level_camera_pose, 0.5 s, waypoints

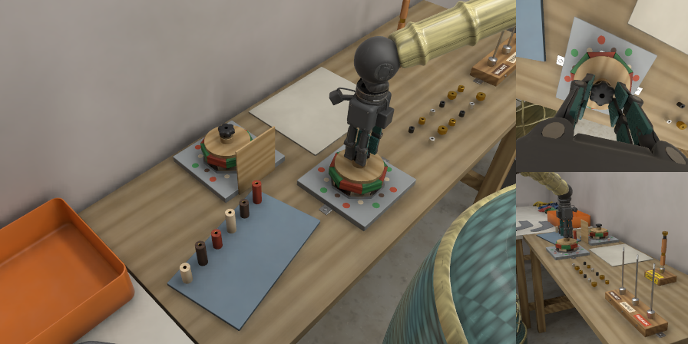R 213 750 800, 0 100 0, 65 0 76, 36. Camera 865, -2 71 70, 100 2 0
R553687450500600500565500576036

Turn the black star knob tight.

R553687450500600500599500485027
